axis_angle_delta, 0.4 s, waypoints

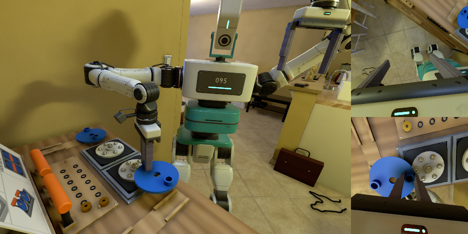R 388 -274 895, 0 0 -100, -87 -49 0, 30. L 294 220 1249, 0 0 -100, 0 -100 0, 128. Base. Camera 867 -182 1272, -93 0 -37, -3 100 7

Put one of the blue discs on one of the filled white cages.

right position: -5.8 -6.8 0.0; rotation: -0.60 -0.60 -0.53 0.4; gripper: 2.0
left position: 0.0 0.0 0.0; rotation: 0.66 -0.75 0.02 0.1
base: 0.0 0.0 0.0
